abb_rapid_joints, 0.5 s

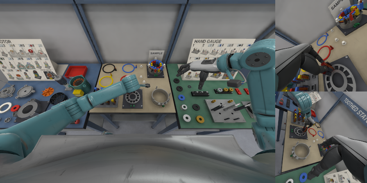R joints 21 45 -1 130 68 -94 -5, 388 -254 252, 0 0 -100, 71 71 0, 96, tips 15 -12 123, 21 106 124, 4 106 125. L joints 42 13 -67 99 2 -97 80, 460 46 86, 2 1 -100, -96 -28 -3, 3, tips 15 -32 125, 16 -56 125, 6 -45 63. Torso joints 392. Base. Camera 109 0 612, 51 0 -86, 0 -100 0
T_ROB_R: MoveAbsJ [21.2,45.2,-1.4,130.1,68.1,-93.6,-5.3], vmax, fine, tool0;
T_ROB_R: g_MoveTo 96.0;
T_ROB_R: Set_thumb [15.2,-12.0,123.1];
T_ROB_R: Set_index [21.2,105.7,124.2];
T_ROB_R: Set_middle [4.1,106.3,125.3];
T_ROB_L: MoveAbsJ [42.1,13.0,-66.8,99.2,1.8,-97.1,79.7], vmax, fine, tool0;
T_ROB_L: g_MoveTo 3.4;
T_ROB_L: Set_thumb [15.4,-32.0,124.5];
T_ROB_L: Set_index [16.1,-55.7,125.5];
T_ROB_L: Set_middle [6.3,-45.0,62.8];
Set_torso [391.6];
Set_base [0.0,0.0,0.0];

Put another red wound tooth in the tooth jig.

T_ROB_R: MoveAbsJ [21.3,45.2,-1.5,130.0,68.1,-93.6,-5.3], vmax, fine, tool0;
T_ROB_R: Set_thumb [15.0,-12.0,123.1];
T_ROB_R: Set_index [21.2,105.6,124.3];
T_ROB_R: Set_middle [4.0,106.3,125.3];
T_ROB_L: MoveAbsJ [41.2,12.9,-67.3,97.4,1.0,-95.0,80.1], vmax, fine, tool0;
T_ROB_L: g_MoveTo 0.0;
T_ROB_L: Set_thumb [16.2,-44.6,120.3];
T_ROB_L: Set_index [18.0,-43.9,120.8];
T_ROB_L: Set_middle [6.3,-45.0,62.6];
